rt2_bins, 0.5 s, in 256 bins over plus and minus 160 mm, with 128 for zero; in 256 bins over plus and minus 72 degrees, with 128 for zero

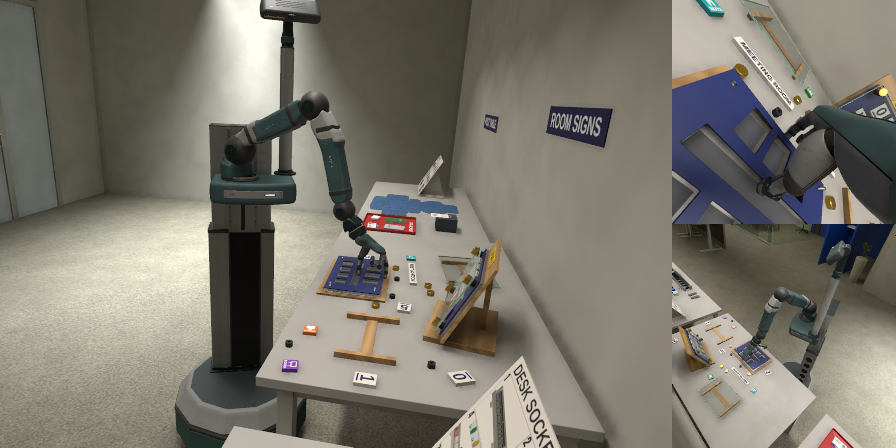R 363 444 29, 17 -7 -98, 36 93 -1, 48, tips 16 5 124, 15 91 126, 7 45 63. Base. Camera 1713 40 606, -94 19 -28, 18 98 5

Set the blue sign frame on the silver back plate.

0 128 128 122 128 128 128 167 127 118 129 127 139 129 128 128 128 128 128 128
